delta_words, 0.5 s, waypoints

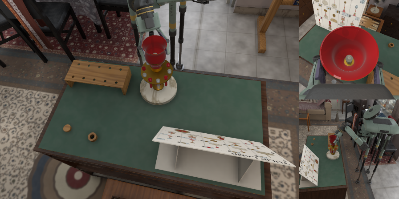R -34 636 550, 18 74 -65, -97 0 -26, 84. Base. Camera 920, -8 88 48, 100 9 0

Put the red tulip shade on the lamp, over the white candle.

R left 1 down 9 away 5 tipnear 2 tipright 1 close 5
